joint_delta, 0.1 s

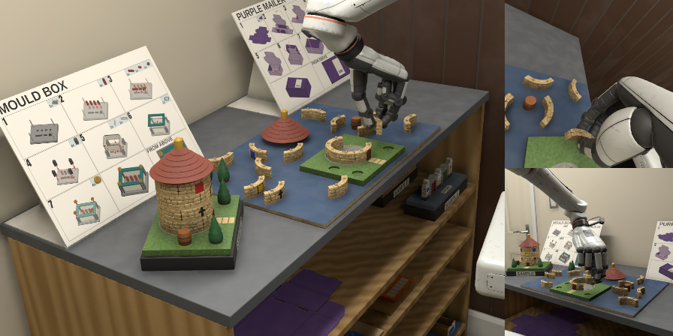R joints 7 12 107 -62 102 101, 476 -174 82, 0 0 -100, -65 -76 0, 5, tips 21 53 176, 34 79 178, 8 80 178, -14 60 80, -31 60 72. Torso joints 430. Base. Camera 31 1316 708, 41 -80 -43, -90 -43 -6

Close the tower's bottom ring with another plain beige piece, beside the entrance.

R472468534491429456495t502512496i499494498m500495498r500501499l501500500
